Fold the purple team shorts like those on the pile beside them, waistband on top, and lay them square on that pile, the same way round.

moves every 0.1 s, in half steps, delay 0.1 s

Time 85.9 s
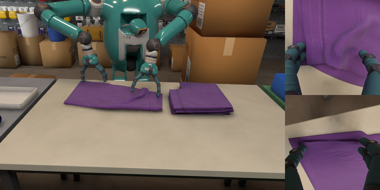C527 R434627540514599498598486484116t500432645i512566646m488566646e364542571 L508627504486595473401486502118t500568645i512433647m488433647e565536565

L500490500
L502486500
L502484500
L502484500
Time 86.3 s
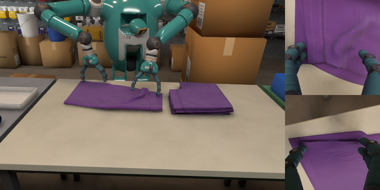C527 R434627540514599498598486484116t500432645i512566646m488566646e364542571 L508624504486595473401486502118t500568645i512433647m488433647e565535565

L502484500
Rt500500501 L500488500
L498492498
L489496498
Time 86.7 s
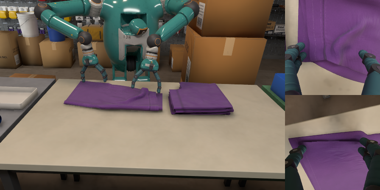C527 R434627540514599498598486484116t500432646i512566646m488566646e364542571 L508621504486595473401486502118t500568645i512433647m488433647e566533565

L481496498
L475498497
L473500497
Rt500501499 L477500498
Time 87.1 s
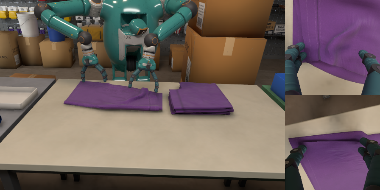C527 R434627540514599498598486484116t500433646i512566646m488566646e364542571 L504621503486595473401486502118t500568645i512433647m488433647e563533565

L483500497
L487504498
L494508501
L500512500
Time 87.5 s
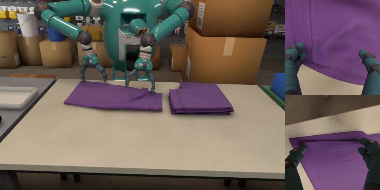C527 R434627540514599498598486484115t500433645i512566646m488566646e364542571 L500621503486595473401486502118t500568645i512433647m488433647e560534564

Rt500499500 L500516500
L500518500
L498518500
R498500500 L498514500
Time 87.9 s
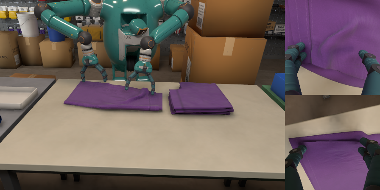C527 R434627540514599498598486484116t500433645i512566646m488566646e364542571 L500625503486595473401486502118t500568645i512433647m488433647e559536564

L500512500
hold
hold
hold
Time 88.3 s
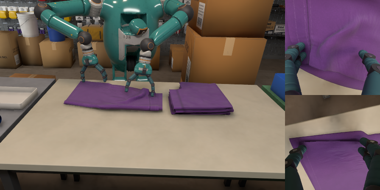C527 R434627540514599498598486484116t500433646i512566646m488566646e363542571 L500627503486595473401486502118t500568645i512433647m488433647e558537563

Rt500500501
L500502500
hold
Lm500499500
L500502500
hold
Rt500500499 L500504500
hold
L500502500
hold
Rt500499500
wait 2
L502502500
L504502499
L506502501
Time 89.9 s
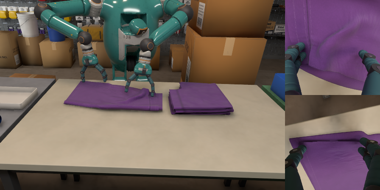C527 R434627540514599498598486484116t500433645i512566646m488566646e363542571 L500627503487595473401487502118t500568645i512433647m488433647e558537563

L506502501
L508502500m500499500
L511502502
L513502502
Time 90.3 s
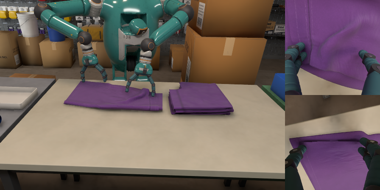C527 R434627540514599498598486484116t500433645i512566646m488566646e363542571 L501627503486595473401487502117t500568645i512433647m488434647e559537564

L513504504
L513504504m500497499
L513502502m500496499
L513502502m500495499
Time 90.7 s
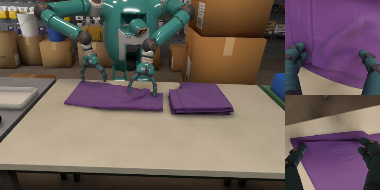C527 R434627540514599498598486484116t500433645i512566646m488566646e363542571 L503627504486595473401486502116t500568645i512433647m488436647e561537564

Rt500501500 L513504502
L513504502m500495499
L511502504m500495499
L511502502m500494498
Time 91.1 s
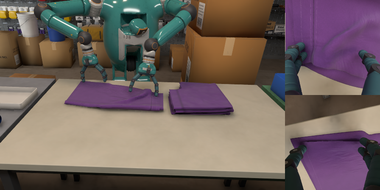C527 R434627540514599498598486484115t500433645i512566646m488566646e363542571 L505627504486595473401486502117t500568645i512433647m488435647e563536565

Rt500499500 L510502500
hold
hold
hold
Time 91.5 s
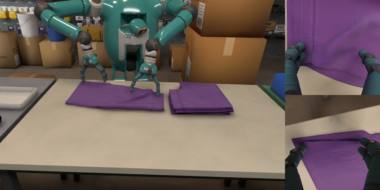C527 R434627540514599498598486484115t500433645i512566646m488566646e363542571 L507627504486595473401486502118t500568645i512433647m488432646e564536565

hold
Lm500498499
Rt500503500i500495500m500496500 Lt500496500i500502500m500503500
R500496500t500512500i500487500m500488500 L500494502t500488500i500511500m500512501
R502490500t500512500i500487500m500487500 L498482502m500514501
R502486498t500509500i500487500m500488500 L496472503t500492500i500510500m500513501
R500484498t500505500i500487500m500487500 L496468503t500495500i500510500m500512500
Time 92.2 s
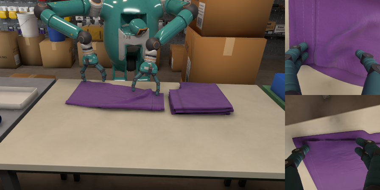C527 R434626540514599498598486484096t500442646i512556646m488556646e363541571 L507625504486595473401486502100t500558646i512441647m488441647e565535565

R500480498t500504500i500487500m500487500 L496468503500502500500t500496500i500511500m500511500
R502478498t500506500i500488500m500488500 L497470505502506500500t500495500i500511500m500511500
R503480495t500508500i500495500m500495500 L497476507502512498500t500494500i500511500m500512500
R503480495t500509500i500496500m500496500 L495478505501518496500t500492500i500510500m500505500
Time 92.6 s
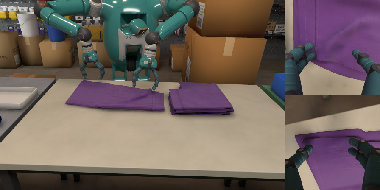C527 R434622539514599498598486484076t500448646i512541646m488541646e363539572 L506618505486595473401486504082t500553646i512453647m488454647e566531565

R501480496500504502500t500510500 L495478505503524495500t500491500i500504500m500505500
R501482496500506502500t500499500 L495476505505526493500t500491500i500504500
R505482495500506502500t500510499i500489499m500489499 L495478507505526493500t500502500
R505480493501506504500t500501500i500499500m500499500 L493478507503526493500t500491499i500511498m500511498
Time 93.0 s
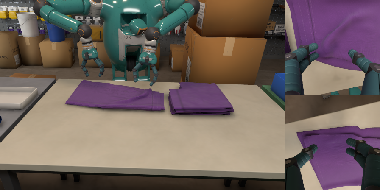C527 R434618538513599498597487482063t500458646i512538646m488538646e363537571 L505613507486596478403490520064t500543646i512461647m488461647e566528566

R505480493501508504500t500513498i500493499m500493499 L495478507503528493500t500499500i500501500m500501500
R504480491501508504500t500501500i500505501m500504501e510486490 L493478507505528493500t500487499i500507499m500507499
R506480491503508504500 L493480507505530493500t500499500i500496500m500496500
R506480489503508504500 L491480508503530493500
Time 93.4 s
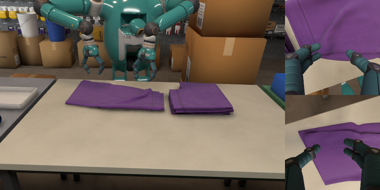C527 R435613537510599498597490476050t500465645i512532646m488532646e365535570 L504608508487598483408494540054t500538645i512467646m488467646e565526565

R506482489501508504500i500502500m500502500 L491482508503528493500
R508482488501506504500 L491482508505528493500
R508482488500506502500 L493484507505530493500
R508484486500508502500 L493486507505530493500
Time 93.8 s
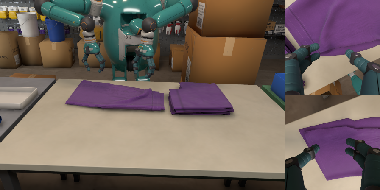C527 R437609534507600498595493471057t500463645i512537647m488536647e367534567 L502604510489599489419498559057t500537645i512464646m488464646e563525565

R508486486501508504500 L493488507503528493500
R508486486501508504500 L492490510503528493500
R508488486501506504500 L492490510503526495500
R508490486500506502500 L491492508503524495500
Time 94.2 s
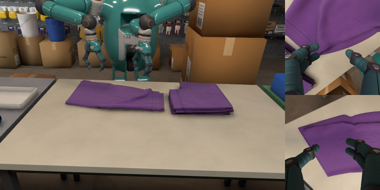C527 R438606531505600498594495465057t500463645i512537647m488537647e370533565 L501601512492599493435500576057t500538645i512464646m488464646e560524564

R510492488500506502500 L491494508503524493500
R509492486501506504500 L493494507503524493500
R508494486501506504500 L493496507503522495500
R506496489500506502500 L493498507503520495500
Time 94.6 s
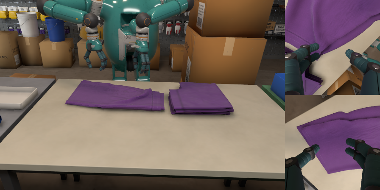C527 R440603528502600499592497461057t500463645i512537647m488537647e373533562 L499599514495600497450500587057t500538645i512464646m488464646e557524564

R506496489500504502500 L493498507503516495500
R506496491500504502500 L495498505501514496500
R505498493 L494500503502514498500
R505500493500502500500 L497500505502512498500
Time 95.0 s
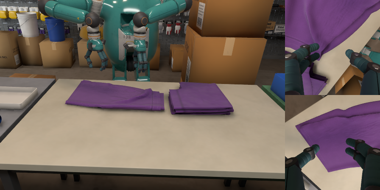C527 R442602526501600499591499458057t500463645i512537647m488537647e376533560 L498599516498600499462500592057t500538645i512464646m488464646e555524564

hold
hold
hold
B501499503
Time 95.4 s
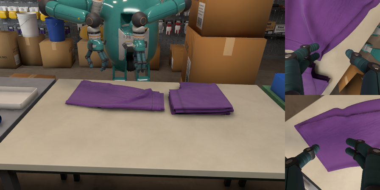C527 R442602525500600499590499457057t500463645i512537647m488537647e376533559 L497599516499600500467500594057t500538645i512464646m488464646e554524563

B505494513
B512487528
B519480543
B525475556
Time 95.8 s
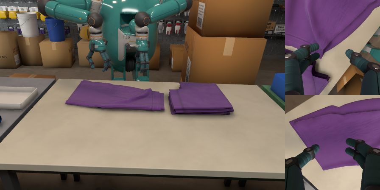C527 R446602519500600499593499462057t500462645i512537647m488537647e378533552 L502599514499600499461500592057t500538645i512464646m488464646e555524564

B529472564
B531470569
B531470569
B529471566
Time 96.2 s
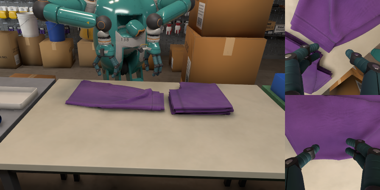C527 R461602499501600499598499481057t500463645i512537647m488537647e387533520 L516599505499600500444500583057t500538645i512464646m488464646e559524564

B526474559
B522479549
B516485536
B509491521
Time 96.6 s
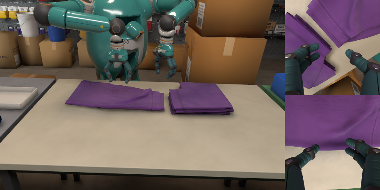C527 R477603484501600500600499498057t500463645i512537647m488537647e401533490 L530599499499600500431500572057t500538645i512464646m488464646e562524566

hold
hold
hold
hold
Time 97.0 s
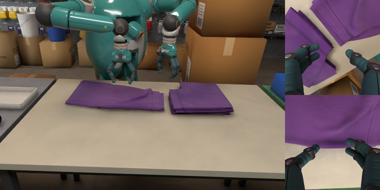C527 R479602483501600499600499500057t500462645i512537647m488537647e405533485 L532599499499600500429500570057t500538645i512464646m488464646e563524566

hold
hold
hold
R502500500 L498500502500492500500
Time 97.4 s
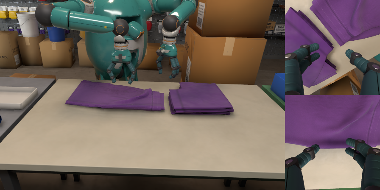C527 R479603482501600500600499500057t500462645i512537647m488537647e405533485 L532599499499600500429500570057t500538645i512464646m488464646e563524566

R503500495 L499500504500484498500
R505502495 L499500506500474498500
R507500495 L497500507500466500500
R507500495 L497502507500464500500
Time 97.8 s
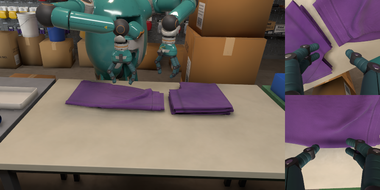C527 R480603482501600500600499500057t500463645i512537647m488537647e405533485 L532599500500600499419501559057t500538645i512464646m488464646e563523566

R507500493500498500500 L497500507500464500500
R507502493 L496500509500464500500
R507502493 L496500509500464500500
R509502492 L496500509500464500500
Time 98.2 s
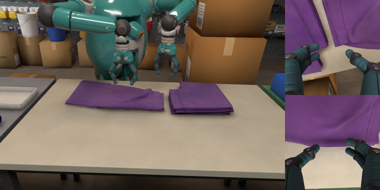C527 R481603480501600500600499501057t500462645i512537647m488537647e407534484 L531599502500600500406501534057t500538645i512464646m488464646e564522567

R509500492 L496500509500462500500
R511500492 L496502511500462500500
R510502490500498500500 L496502511500464500500
R510502490 L496500509500464502500
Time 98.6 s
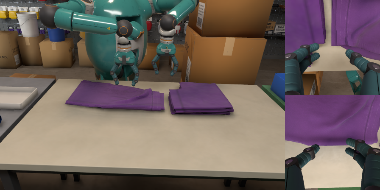C527 R483603478501600500600499501057t500462645i512537647m488537647e409534484 L530599504501600500400501506057t500538645i512464646m488464646e564521568

R511502492 L494500509500464502500
R513502491 L494502509500464500500
R513502491 L494502509502464500500
R510502490 L496502511502464500500e498486500
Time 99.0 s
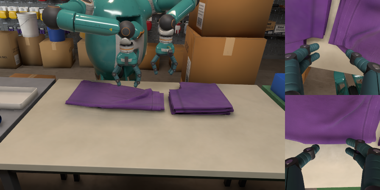C527 R486604476501600500600499502057t500463645i512537647m488537647e412535484 L529600506500600500402500479057t500538645i512464646m488464646e565519568

R513502491500498500500 L496502511500464500500
R515502493 L494502509500462500500
R515502493 L496502509500462500500
R513504493 L496502509500464500500
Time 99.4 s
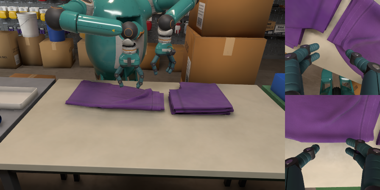C527 R489604474501600500600499503057t500462645i512537647m488537647e415536483 L528600508500600500412500452057t500538645i512464646m488464646e565517569

R513504493500498502500 L495502507500464500500
R515502493 L495502507500464500500
R515502495 L496502509500464500500
R516504497 L495502507500462500500
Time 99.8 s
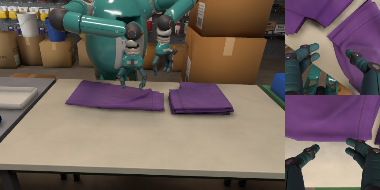C527 R492605473500600500600500504057t500462645i512537647m488537647e418537483 L527600510500600500429500430057t500538645i512464646m488464646e565516569

R518504497 L495504505500462500500
R518502497 L493504505500464502500
R516502497 L495504507500464502500
R516504497 L497504507500464500500
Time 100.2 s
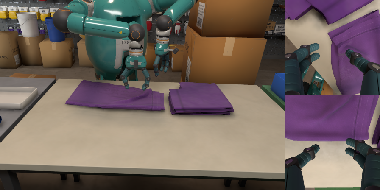C527 R496605472500600500600500504057t500462645i512537647m488537647e422538483 L526601511499600500452500412057t500538645i512464646m488464646e565515569

R518504497500502500500 L494504503500464500500
R518504497 L494504501500464502500
R516504497 L496504503500464502500
R516506499 L498502502500464500500e492490500
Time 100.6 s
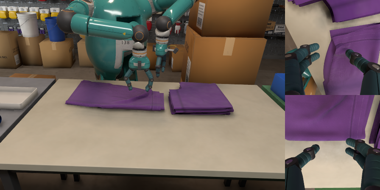C527 R499606471500600500600500503057t500462645i512537647m488537647e426539483 L525602512498600500478500402057t500538645i512464646m488464646e564514569

R516504499500502498500 L498502500500464500500
R516504499 L496504501500462502500
R516508499 L496510503500462502500
R518504498 L498508500500464500500
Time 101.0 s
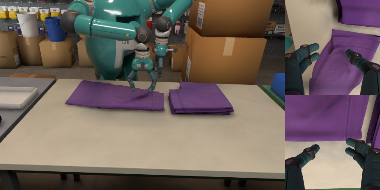C527 R503608471500600500600500502057t500463645i512537647m488537647e429540484 L524603513497600500506500400057t500538645i512464646m488464646e563512569

R518504498498502500500 L498506498500464500500
R516506499 L496506499500464502500
R516504499 L496506499500464502500
R516504499 L496508499498464502500
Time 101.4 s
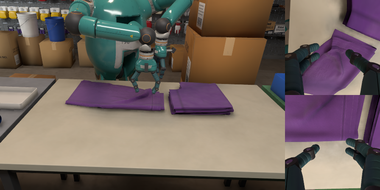C527 R507609471500600500600500501057t500462645i512537647m488537647e433541484 L523605512497600499534500406057t500538645i512464646m488464646e562512569

R514504499 L498510498498464500500
R515506501500502500500 L498510498498464500500
R515504501 L498508498500464502500
R515504501 L498508498500464502500
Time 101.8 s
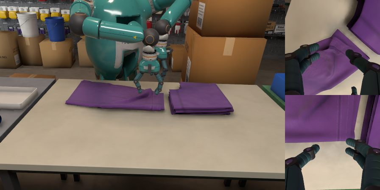C527 R510610471500600500600500500057t500463645i512537647m488537647e437542485 L523607512497600497558500419057t500538645i512464646m488464646e561511568

R515504501 L498510498498462502500e489490496
R515504501 L498510498498462500500e489488496
R513504502 L497508496498464500500
R513506504 L497508496498464500500
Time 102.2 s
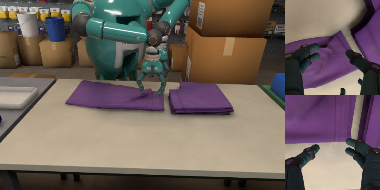C527 R513610471500600500600500500057t500463645i512537647m488537647e440542486 L522609511496600495579500439057t500538645i512464646m488464646e559510567

R513502502500502500500 L499506496498464500500
R513504502 L499508496498464502500
R511504504 L500508498498464500500
R511504502 L497508496496464501500
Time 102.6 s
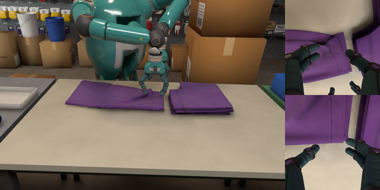C527 R516612472500600500600500499057t500463645i512537647m488537647e443543487 L522610511497600493593500463057t500538645i512464646m488464646e558509566

R509502502 L497506496496464501500
R509504502 L500506498498466500500
R509502502 L500504498498470500500
R507502503 L500506498498476500500
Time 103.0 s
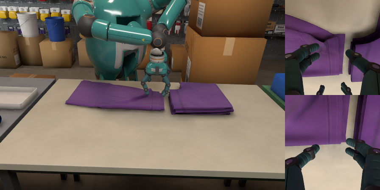C527 R518612472500600500600500499057t500463645i512537647m488537647e445544487 L522612510499600490599500488057t500538645i512464646m488464646e555507565

R506502501500502500500 L498504498498484500500
L500502498500492500500
hold
hold
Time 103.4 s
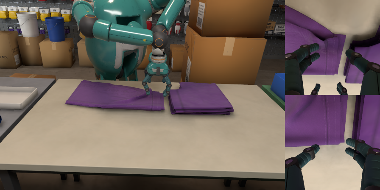C527 R519612472500600500600500499057t500462645i512537647m488537647e447544488 L521612509500599490600500499057t500538645i512464646m488464646e553507565

hold
R498504502 L498504500
R498506502 L498506500
R498510502 L498508500500500502500
R498512502e500498500 L500508498
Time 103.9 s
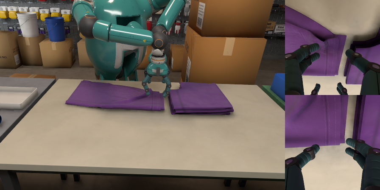C527 R519613473500600500600500499057t500462645i512537647m488537647e446544488 L521613509500599490600500499057t500538645i512464646m488464646e553507564

R498514502 L500510498498500502500
R498512502 L498512498499500504500
R497516505 L498516500
R498518502 L498516498501500504500
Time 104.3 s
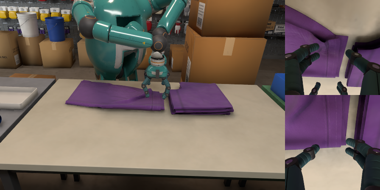C527 R518616473500600500600500499057t500462645i512537647m488537647e446545488 L521616509497599489600503499057t500538645i512464646m488464646e554509564

R498518502 L498516498
R498518502 L500518500499500504500
R498518502 L500518500
R500518500 L500518500501500504500
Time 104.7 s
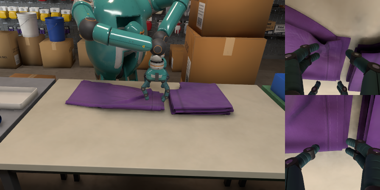C527 R518620474500600500600500499057t500462645i512537647m488537647e446547488 L520620509494599489600505499057t500538645i512464646m488464646e555513564

R500518500 L500518500
R500518500 L500520500
R500516498 L500520500
R500516498 L500518500
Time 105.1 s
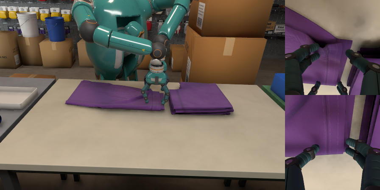C527 R518624474500600500600500499057t500463645i512537647m488537647e447549489 L520624509493599490600507499057t500538645i512464646m488464646e555516563

R500514500 L500516500
R500512502 L500514500
R500510500 L500512500
R500508500 L500510500
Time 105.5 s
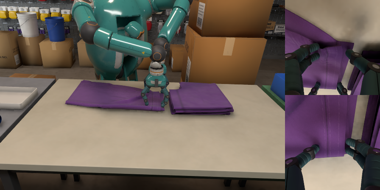C527 R518627474500600500600500499057t500463645i512537647m488537647e447551489 L520627509493599490600507499057t500538645i512464646m488464646e555519562

R500504500
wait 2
R500502500 L500502500
R500504500 L500504500
R500506500 L500506498
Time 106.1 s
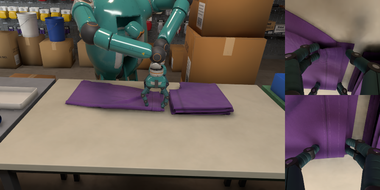C527 R518628474500600500600500499057t500462645i512537647m488537647e447552489 L520628509493599490600507499057t500538645i512464646m488464646e555520562

R500508500 L500506498
R500508500 L498506500
R500506500 L500506500
R500506500 L500508500
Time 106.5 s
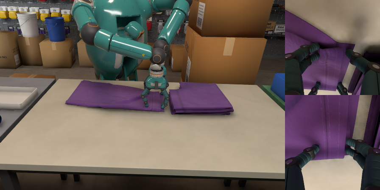C527 R518630474500600500600500499057t500462645i512537647m488537647e447553490 L520629509493599490600507499057t500538645i512464646m488464646e554520561

R500508500 Lm500499501
R500508500t500499500
Rm500501500
hold
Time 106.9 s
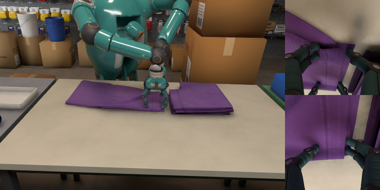C527 R518630474500600499600500499057t500462645i512536646m488536646e448553490 L520630509494599489600506499058t500538645i512464646m488463647e554521561

hold
Rm500502500
Lt500501501
Rt500500501i500501501 L500504500
R500504498
Ri500502501
hold
Rt500499500
Rm500502501
hold
Ri500502500
L500506500500500500500
Rm500501500
